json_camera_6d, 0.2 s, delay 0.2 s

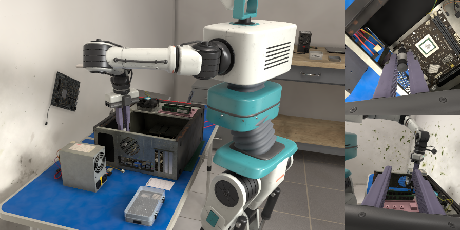R 117 -243 1631, -49 32 -81, -87 -19 45, 42. L -199 63 1382, -1 93 38, 78 -23 58, 17. Base. Camera 739, 1 -93 -38
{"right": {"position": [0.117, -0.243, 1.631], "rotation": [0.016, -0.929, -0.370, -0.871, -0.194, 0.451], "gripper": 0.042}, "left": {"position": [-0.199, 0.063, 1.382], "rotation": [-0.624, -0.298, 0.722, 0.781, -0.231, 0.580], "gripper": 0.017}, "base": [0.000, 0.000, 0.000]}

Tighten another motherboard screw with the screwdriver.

{"right": {"position": [0.117, -0.243, 1.631], "rotation": [0.016, -0.929, -0.370, -0.871, -0.194, 0.451], "gripper": 0.042}, "left": {"position": [-0.200, 0.063, 1.382], "rotation": [-1.000, -0.017, 0.024, 0.029, -0.376, 0.926], "gripper": 0.000}, "base": [0.000, 0.000, 0.000]}
